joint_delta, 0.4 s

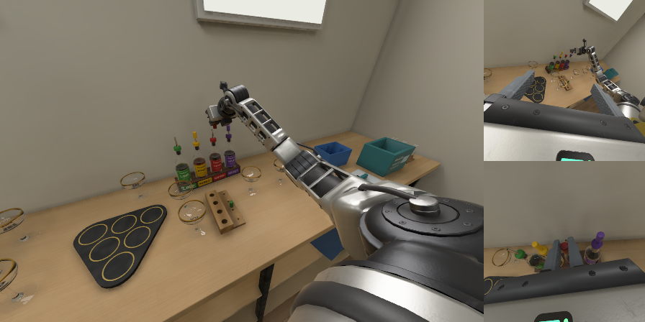R joints 59 41 -22 76 -143 71 13, 669 -410 307, 80 -9 -59, -11 -99 0, 15. L joints 116 84 -60 112 -45 68 3, 343 237 568, 52 -78 -33, -78 -60 19, 110. Torso joints 481. Base. Head -42 32. Camera 106 -60 526, 63 -56 -53, -67 -75 0

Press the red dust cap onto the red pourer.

R544461479395489452464485 E499500
